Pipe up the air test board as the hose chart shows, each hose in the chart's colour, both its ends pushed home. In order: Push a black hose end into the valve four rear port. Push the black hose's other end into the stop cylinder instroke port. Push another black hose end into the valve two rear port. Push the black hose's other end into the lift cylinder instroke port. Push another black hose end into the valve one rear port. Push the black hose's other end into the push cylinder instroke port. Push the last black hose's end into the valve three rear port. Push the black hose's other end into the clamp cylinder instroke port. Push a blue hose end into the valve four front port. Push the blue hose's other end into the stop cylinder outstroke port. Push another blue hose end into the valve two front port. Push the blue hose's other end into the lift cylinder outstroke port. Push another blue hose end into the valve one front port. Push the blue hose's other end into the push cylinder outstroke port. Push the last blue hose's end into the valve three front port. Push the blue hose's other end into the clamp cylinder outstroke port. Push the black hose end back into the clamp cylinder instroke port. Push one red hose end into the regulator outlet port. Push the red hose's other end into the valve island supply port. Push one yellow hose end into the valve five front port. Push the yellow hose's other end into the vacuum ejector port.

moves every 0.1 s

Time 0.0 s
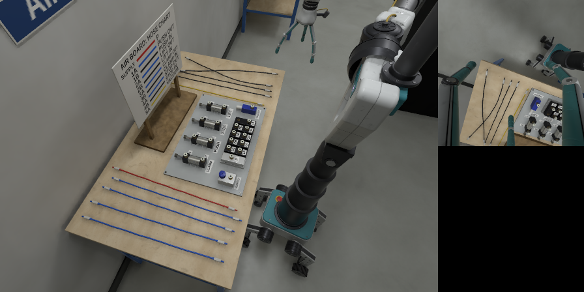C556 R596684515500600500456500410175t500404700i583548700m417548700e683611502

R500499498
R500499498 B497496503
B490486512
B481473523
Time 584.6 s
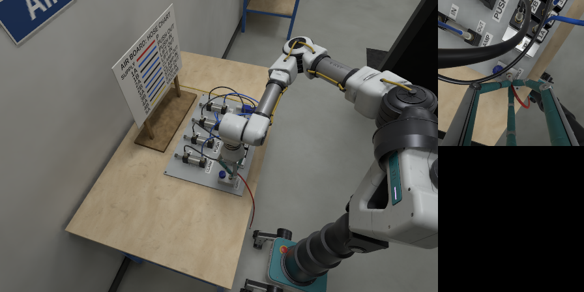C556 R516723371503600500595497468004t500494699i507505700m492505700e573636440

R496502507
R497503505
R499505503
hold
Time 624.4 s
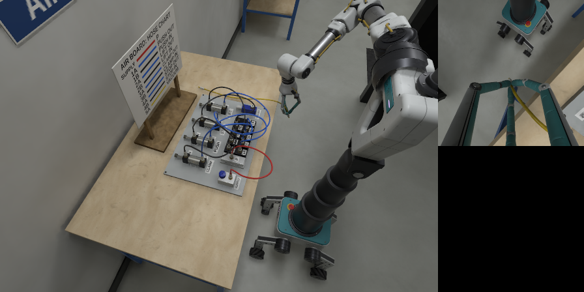C556 R592744475519598493403520517004t500494700i507504700m491505700e650630512

R483419505494478508500
R480419506493473505500
R478419506493470504500
R477419505493468504500
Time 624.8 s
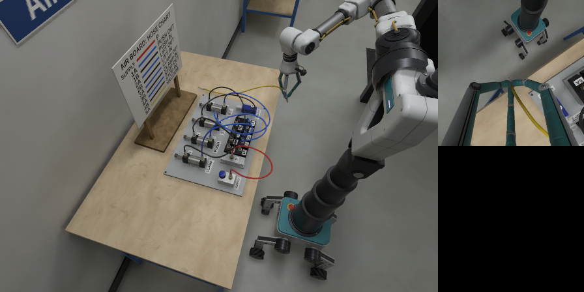C556 R585717477514599490402512484003t500494699i507504700m491505700e659621511

R477419505495467505500
R478419505496467506500
R480418504498465507500
R482417504500462508500
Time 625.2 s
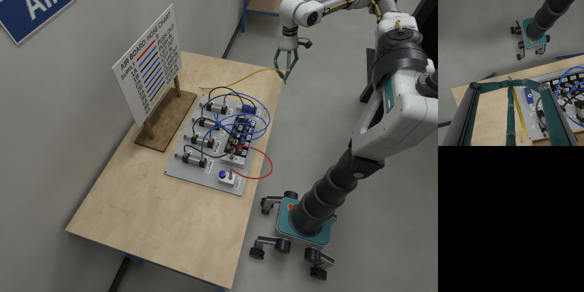C556 R577689479510599491415503447003t500494699i507504700m491505700e658617511

R486417502502459508500
R489416501503456508500
R490416500503454507500
R491419500503454506500
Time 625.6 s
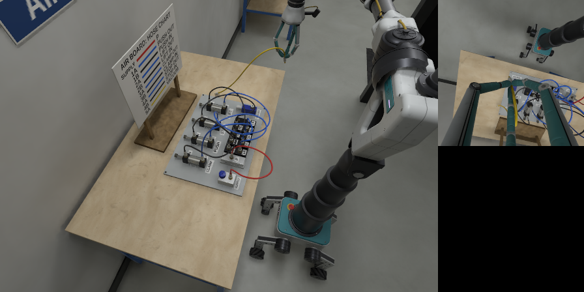C556 R572661481502600498453499412003t500494699i507504700m491505700e654615512

R493434500502463504500
R496453499501473502500
R498466499501481500500
R498471499501483500500
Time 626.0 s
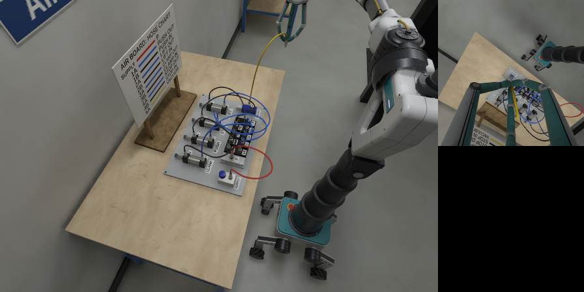C556 R571645481500600500485500401003t500494699i506504700m491505700e646613513

R497472499501484500500e498480498
R497472497500483500500e503472497
R497467493500476500500e502467496
R497461489500468500500e499464495
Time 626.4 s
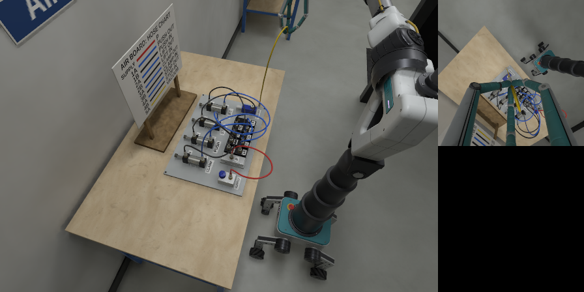C556 R569636481500600500508500400004t500494699i506504700m491505700e644605512

R497463481500460501500e496468495
R498474472500456501500e492478496
R499487464500454500500e491484497
R500497460500453500500
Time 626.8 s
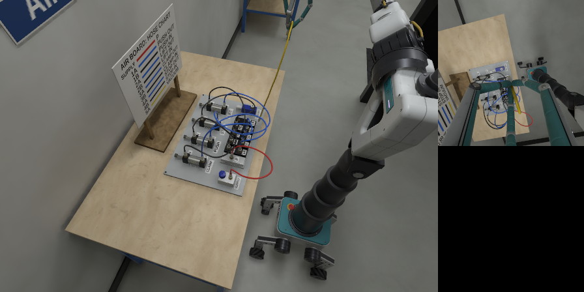C556 R568628472500600500556500417003t500494699i506504700m491505700e640595511

R498508459500457500500
R495521461499462500500
R490537465498470498500
R485553470497477496500
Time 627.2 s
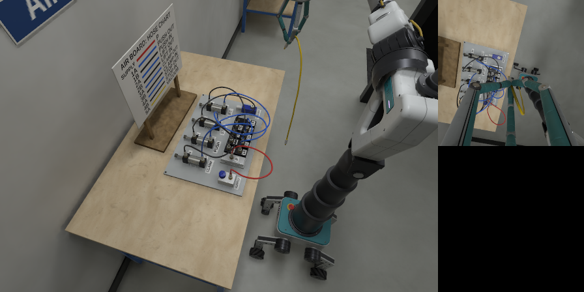C556 R566636459502600500586499448003t500494699i506504700m491505700e634593510

R481566473496483494500
R479573475496487494500e474517501
R479575476496490495500e473518500
R479576477497491497500e472519499
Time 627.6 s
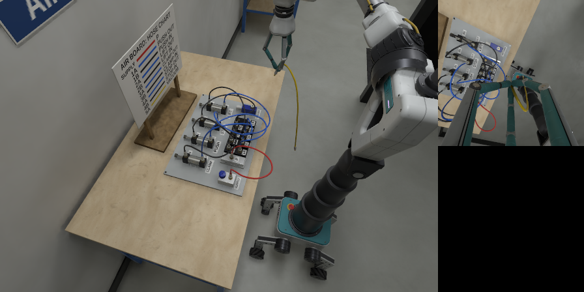C556 R559661451510599496592490463003t500494699i506504700m491505700e624597510

R480574480499494499500
R480572483500496501500
R482565486501498503500
R484556488501499505500
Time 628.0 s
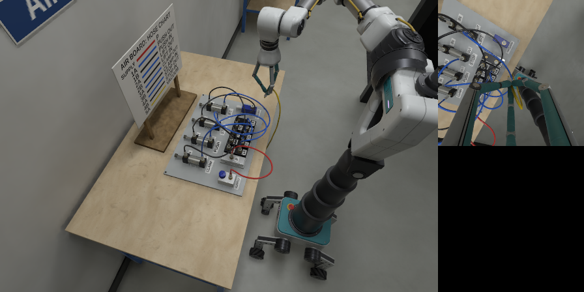C556 R552685446510599497594489468003t500494699i506504700m491505700e612605509

R488541491501500505500
R493526494e497511500
R497513497501501502500
hold
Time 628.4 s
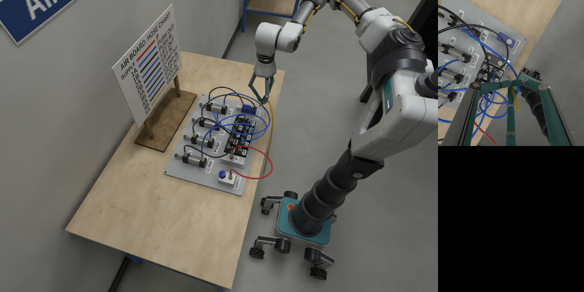C556 R549695444507600498594493467003t500494699i506504700m491505700e609610509

R500500498
R500499498500500501500
hold
hold
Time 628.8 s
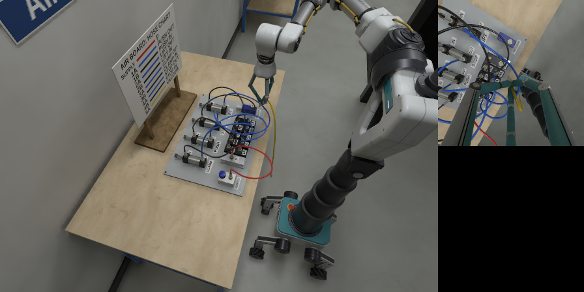C556 R549695444506600498594494467003t500494699i506504700m491505700e609610509

hold
hold
hold
hold
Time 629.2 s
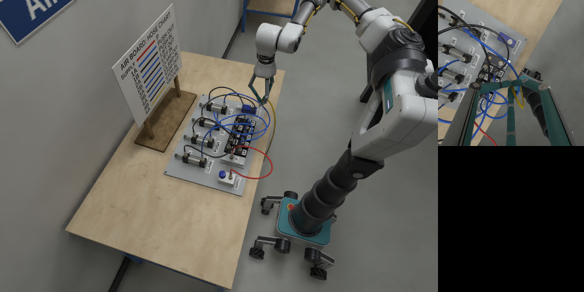C556 R549695444506600498594494467003t500494699i506504700m491505700e609610509

hold
hold
hold
hold
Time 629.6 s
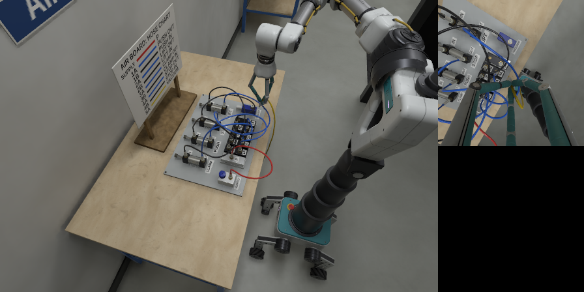C556 R549695444506600498594494467003t500494699i506504700m491505700e609610509

hold
hold
hold
hold
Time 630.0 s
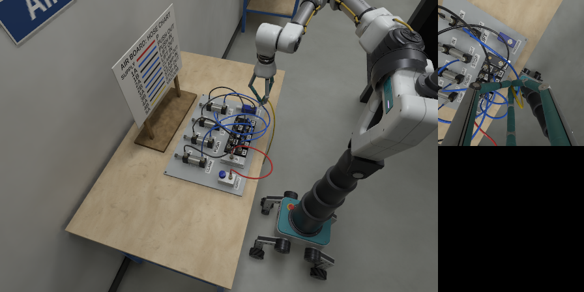C556 R549695444506600498594494467003t500494699i506504700m491505700e609610509

R501505499
R500513499
R500524499
R499531499
